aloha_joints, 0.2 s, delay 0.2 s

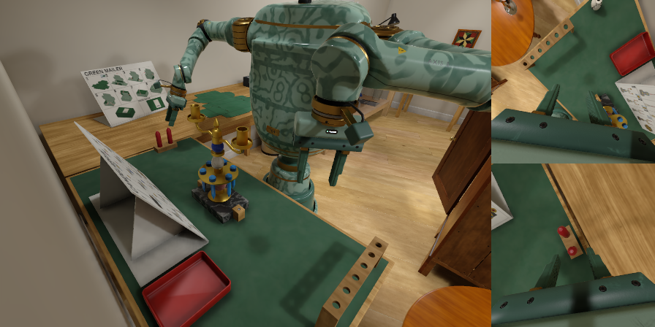R joints 88 101 -118 131 58 -59 -101, 319 -450 126, 37 -10 -92, -25 -97 1, 50. L joints 90 69 -79 120 131 -118 -49, 401 318 282, 0 0 -100, 64 -77 0, 50. Torso joints 350. Base. Camera 756 485 546, -59 -60 -54, -73 69 3
[1.577, 1.205, -1.376, 2.098, 2.280, -2.059, -0.863, 0.46, 1.531, 1.770, -2.051, 2.295, 1.014, -1.022, -1.769, 0.46, 0.350, 0.000, 0.000, 0.000]

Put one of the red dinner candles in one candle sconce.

[1.577, 1.202, -1.377, 2.095, 2.280, -2.060, -0.862, 0.46, 1.515, 1.731, -2.082, 2.261, 0.966, -0.977, -1.730, 0.46, 0.350, 0.000, 0.000, 0.000]
